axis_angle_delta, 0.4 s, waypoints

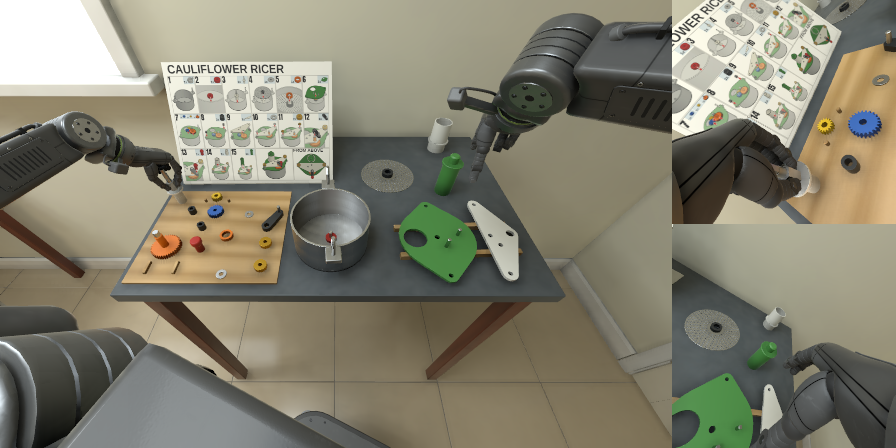R 581 -36 224, 0 0 -100, 100 0 0, 81, tips 13 -11 103, 20 89 104, 5 90 105, -9 34 56, -18 32 50. L 435 605 69, 0 0 -100, -99 15 0, 10, tips 13 -27 104, 20 -48 105, 5 -51 105, -8 -34 53, -18 -33 49. Base. Head 23 49. Camera 125 33 502, 61 26 -75, 40 -92 0

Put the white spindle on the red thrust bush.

right position: 0.0 0.0 0.0; rotation: 0.75 -0.54 -0.38 0.1; thumb: 0.0 0.0 0.0; index: 0.0 0.0 0.0; middle: 0.0 0.0 0.0; ring: 0.0 -0.1 0.1; little: 0.0 0.0 0.0
left position: 0.3 -2.9 6.0; gripper: 0.0; thumb: 0.0 -0.7 -0.2; index: -0.1 0.3 -0.1; middle: -0.1 0.5 -0.2; ring: 0.0 0.0 -0.3; little: 0.0 0.0 -0.3
